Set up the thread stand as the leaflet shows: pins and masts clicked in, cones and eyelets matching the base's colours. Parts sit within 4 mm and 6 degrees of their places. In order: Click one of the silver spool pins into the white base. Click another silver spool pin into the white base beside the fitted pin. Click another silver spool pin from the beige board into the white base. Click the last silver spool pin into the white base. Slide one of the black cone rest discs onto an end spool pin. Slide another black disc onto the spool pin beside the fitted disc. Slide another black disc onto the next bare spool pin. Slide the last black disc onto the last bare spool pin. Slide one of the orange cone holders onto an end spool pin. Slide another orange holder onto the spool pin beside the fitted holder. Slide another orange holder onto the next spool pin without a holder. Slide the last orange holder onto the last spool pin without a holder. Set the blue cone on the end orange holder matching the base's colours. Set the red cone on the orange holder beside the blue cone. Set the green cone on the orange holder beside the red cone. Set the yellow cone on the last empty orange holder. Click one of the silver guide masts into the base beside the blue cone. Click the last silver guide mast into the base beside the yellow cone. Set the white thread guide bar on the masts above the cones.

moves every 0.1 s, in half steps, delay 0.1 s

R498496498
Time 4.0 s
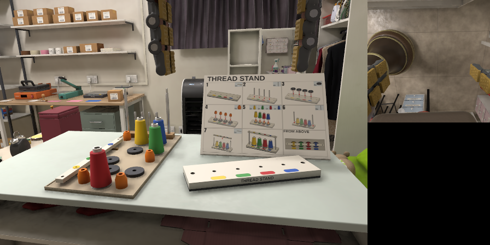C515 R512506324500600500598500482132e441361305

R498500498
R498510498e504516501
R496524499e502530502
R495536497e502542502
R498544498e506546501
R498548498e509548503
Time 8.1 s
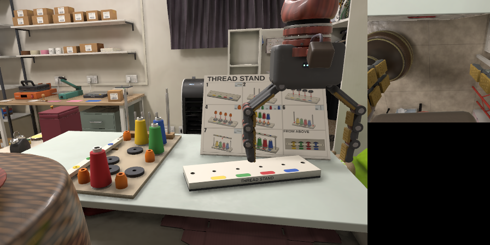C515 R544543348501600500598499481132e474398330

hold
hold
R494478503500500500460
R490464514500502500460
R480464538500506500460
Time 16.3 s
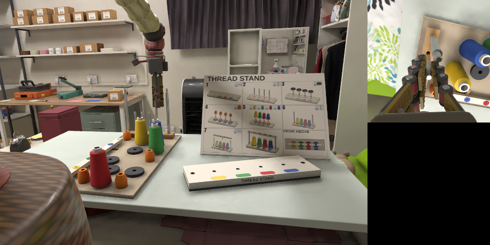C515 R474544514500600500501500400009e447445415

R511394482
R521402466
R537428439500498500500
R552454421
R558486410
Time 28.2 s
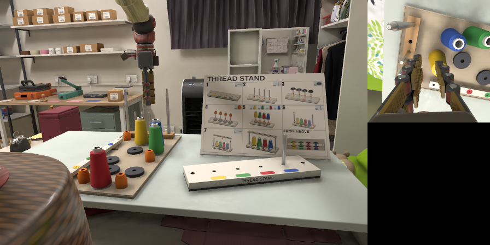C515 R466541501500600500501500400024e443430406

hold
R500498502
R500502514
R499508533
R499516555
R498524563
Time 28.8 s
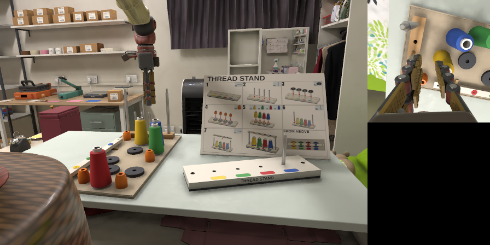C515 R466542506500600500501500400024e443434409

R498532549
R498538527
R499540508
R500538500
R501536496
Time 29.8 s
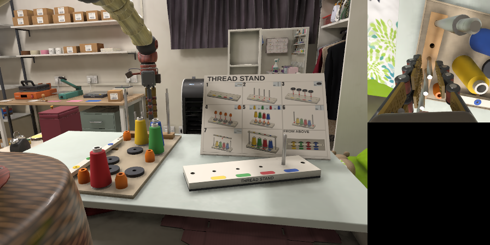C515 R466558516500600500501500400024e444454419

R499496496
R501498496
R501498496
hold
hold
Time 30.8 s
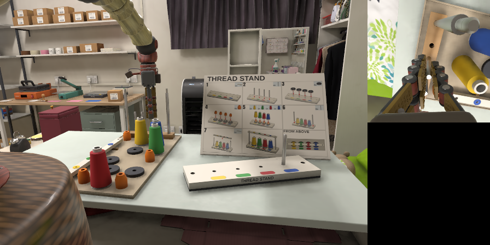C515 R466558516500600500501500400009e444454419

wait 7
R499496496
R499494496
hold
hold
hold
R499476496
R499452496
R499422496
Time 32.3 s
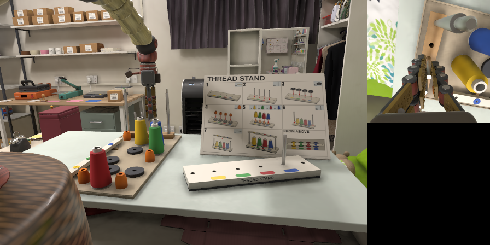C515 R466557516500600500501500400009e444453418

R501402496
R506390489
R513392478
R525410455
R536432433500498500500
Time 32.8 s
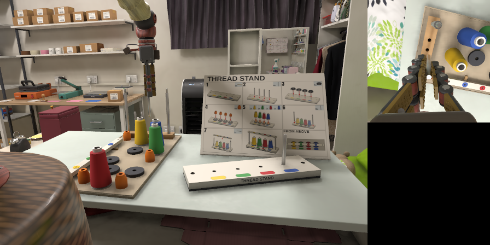C515 R466533514500600500501500400009e443439413

R547462413
R553486404498498500500
R555506402498496500500
R554514406
R554516406498498500500
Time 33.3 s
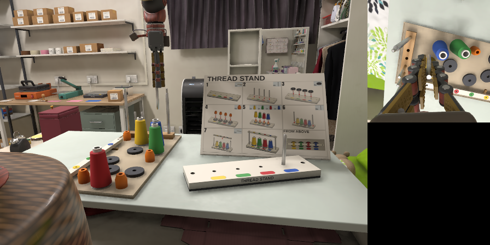C515 R479525492500600501504501400009e447420397

R556514406498498500500
R560514407498496500500
R565516411
R569516416500496500500
R572516421500496498500
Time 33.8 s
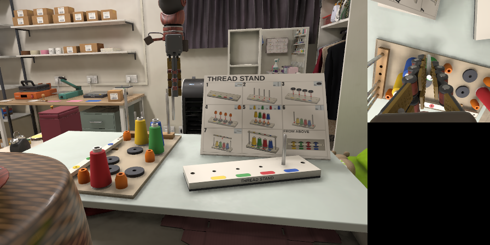C515 R494530468499600500506500400009e454411384

R577516423
R579516426498498498500
R582516432500496500500
R585516436
R587514437500498498500
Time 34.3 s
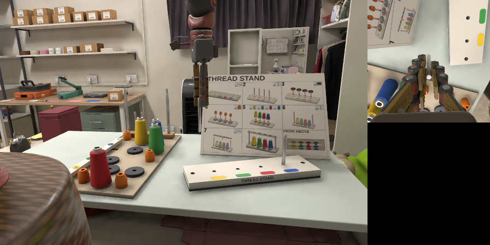C515 R516535448499600500510500400009e464410375

R588514441500496498500
R588516443
R588516445500498498500
R588516445500498498500
R583520448
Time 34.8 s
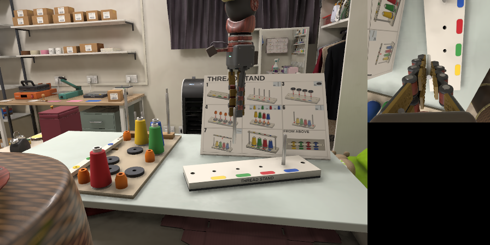C515 R541540432499600500512501401009e477414370

R562530460500498498500
R539540476
R514534488
R501520496
R498506498500500498500
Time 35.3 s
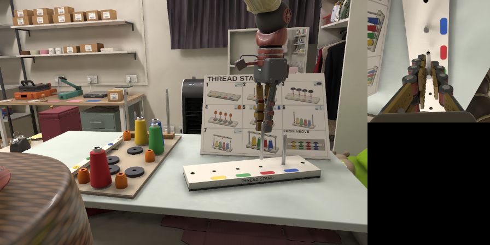C515 R556550423499600500513500401009e487422368

hold
hold
hold
hold
hold
R494494501
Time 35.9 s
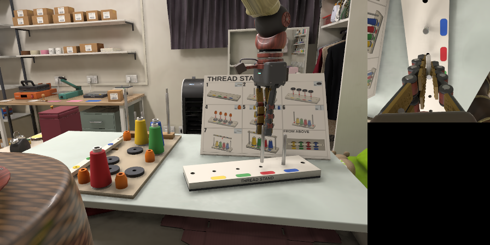C515 R556551423500600500513500401009e487422369

hold
R496496501
hold
R498496498
hold
R498500498
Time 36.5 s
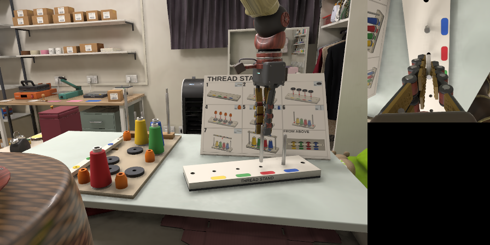C515 R555551424500600500513500401009e487422369

R498506498
R498510498
R498508498
R498506498
R498506498
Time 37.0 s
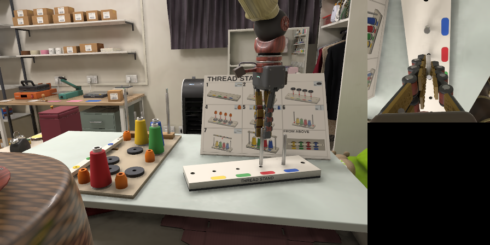C515 R555553424500600500513500401009e488424370

R498508498
R498508498
R498508498
R498506498
R495508497
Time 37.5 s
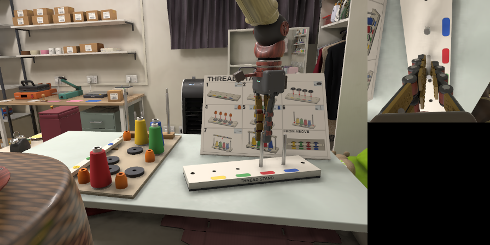C515 R555556424500600500513500401009e489425370

R495512497
R496512499
R495512497
R495516497
R495518497
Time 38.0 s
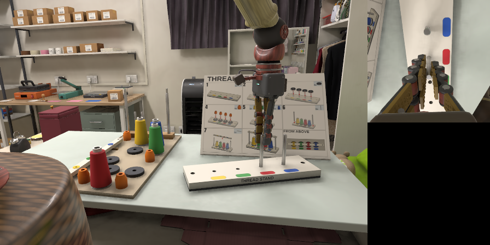C515 R555558424500600500513500401008e489426371

R495516497
R498496498
hold
hold
hold
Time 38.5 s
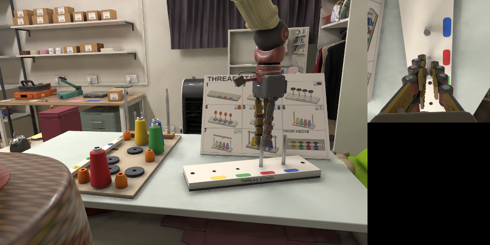C515 R555559424500600500513500401009e489427371

hold
hold
R495494497
hold
hold
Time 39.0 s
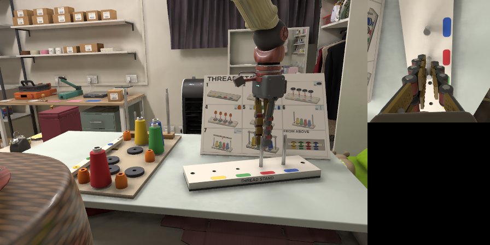C515 R555559424500600500513500401009e489427371

hold
hold
R497494496500500500515
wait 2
R498496498
hold
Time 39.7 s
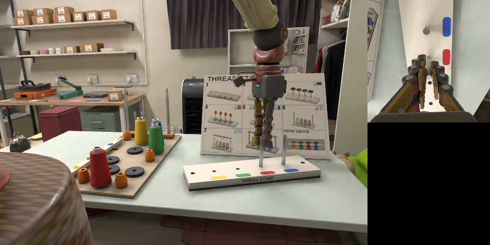C515 R555559423500600500513500401009e489426370

hold
hold
hold
hold
hold
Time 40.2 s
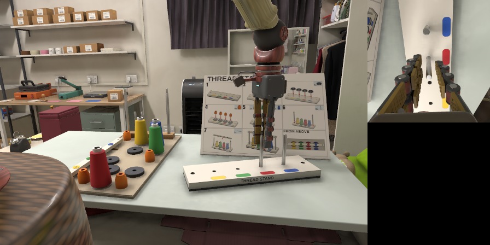C515 R555559423500600500513500401024e489426371

R498492498
R498474498
R496452501
R489424506
R476406514
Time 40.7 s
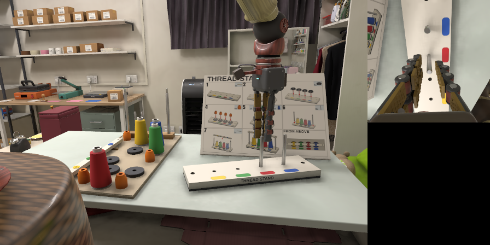C515 R555553424500600500513500401024e488424370

R456408531
R437426547
R424452559498502502500
R418472568498504502500
R412488569500504500500
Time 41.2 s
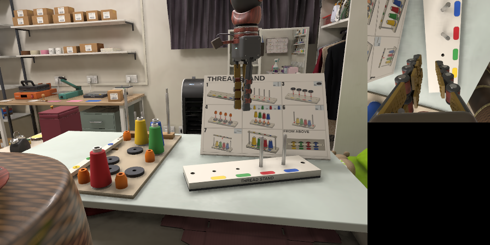C515 R540534435500600500512500401024e476413370

R412492569502504500500
R409496565
R412496567500504502500
R412496569
R412496569500504500500
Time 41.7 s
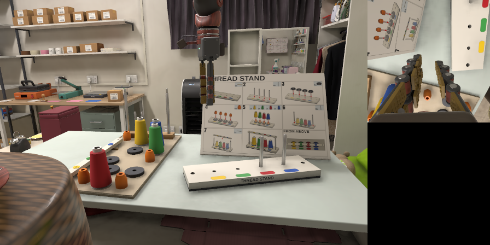C515 R517533455500600499509499400024e465412378

R410498567
R410496569502504502500
R412496567
R414496567502504502500
R412494569
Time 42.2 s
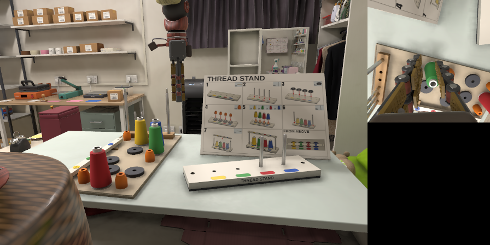C515 R493533474500600500506500400024e455415388

R412496569500502500500
R412496569500502500500
R412498567500504500500
R415498566502504502500
R421502561502502502500
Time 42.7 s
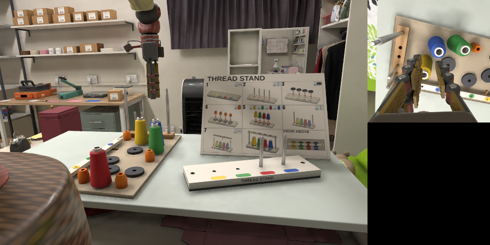C515 R470533493501600499503499400024e445422399

R439518546
R460532529
R484532513
R496520501
R501506496
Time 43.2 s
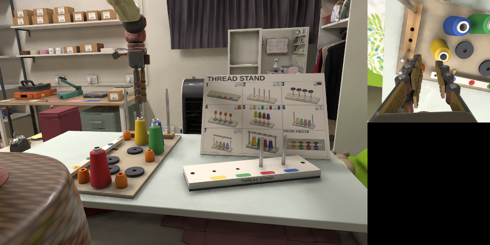C515 R457540503500600499502499400024e439430407

R501500496
hold
hold
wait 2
R503496495
R505498495
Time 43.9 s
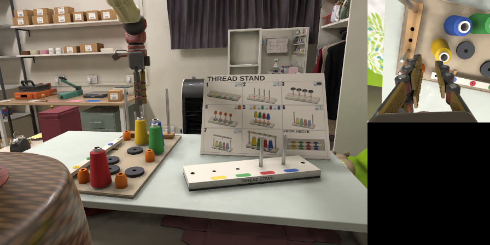C515 R457541503500600500502500400024e439430407

R505498495
R503496495500502500500
R502496498
hold
R501498504
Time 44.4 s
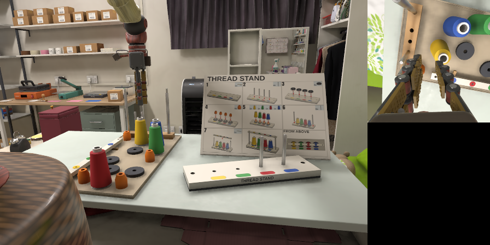C515 R458541503500600500501500400024e439430407

R501502518
R500510536
R499518557
R500524563
R499532545
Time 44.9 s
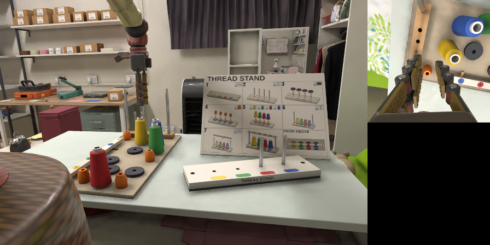C515 R458543511500600499501499400024e439439413

R500538522
R501540506
R502540498
R501536496
R502526498
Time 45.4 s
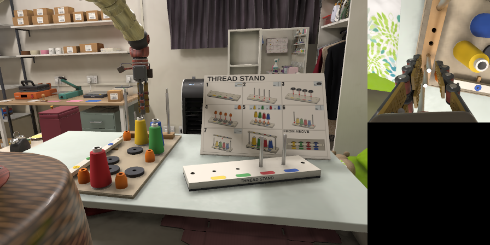C515 R458554518500600499501499400024e440452419

R502512498
hold
hold
R501494496500500500476
R501496496
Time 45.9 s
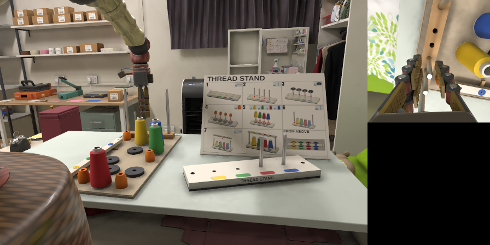C515 R458558518500600500501500400024e440454419

R501498496
hold
hold
hold
hold
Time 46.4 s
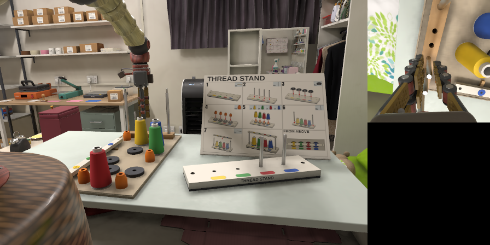C515 R458558518500600499501499400013e440454420

hold
hold
hold
hold
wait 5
R501476496
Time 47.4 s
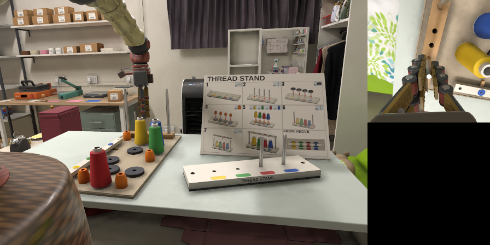C515 R458558518500600499501499400009e440454420

R501450496
R502418498
R501398496
R508388489
R519392477
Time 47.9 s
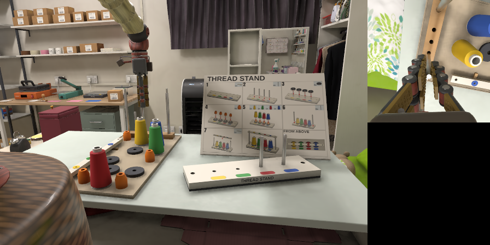C515 R458544518500600500501500400009e439447417

R537412453500498500500
R552436435
R566468418500498502500
R571494414498496500500
R573512411498496500500
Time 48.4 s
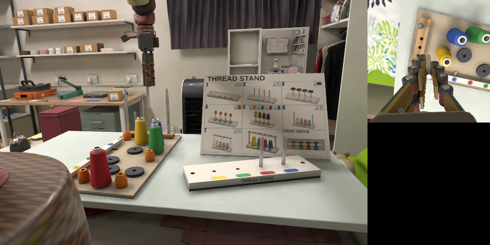C515 R468524505500600501502501400009e443427405

R571516414
R571518412500498500500
R571518412500496498500
R571516412498496498500
R571516414498496498500
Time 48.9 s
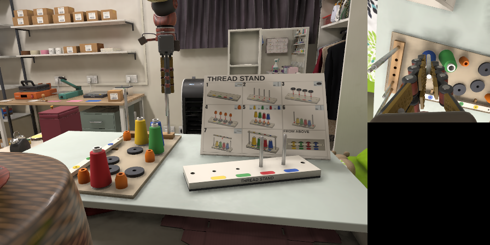C515 R488529482500600501506501400009e452416391

R571518414500496500500
R569518414500496500500
R569516412
R569516414498498498500
R569518412498496498500
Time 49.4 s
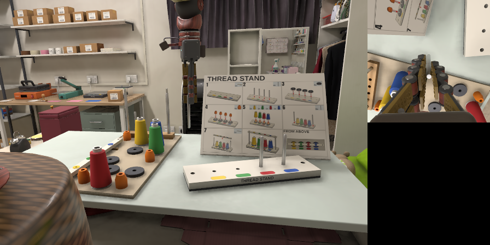C515 R507535458500600501509501400009e460412380

R569518414
R569516414500496500500
R567516414
R567518414500498498500
R564520419500498498500
